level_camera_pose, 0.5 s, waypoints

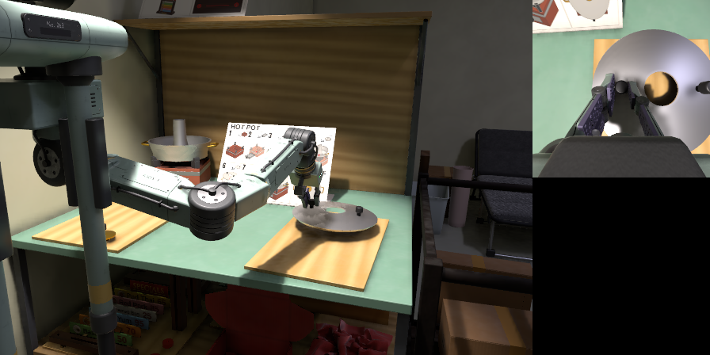R 141 394 1258, 21 82 53, 93 0 -37, 21. Base. Camera 1242, 0 25 97, 100 -1 0
R535598564521582553593500463021 B500500500

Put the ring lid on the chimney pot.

R507572589519582555595499469010
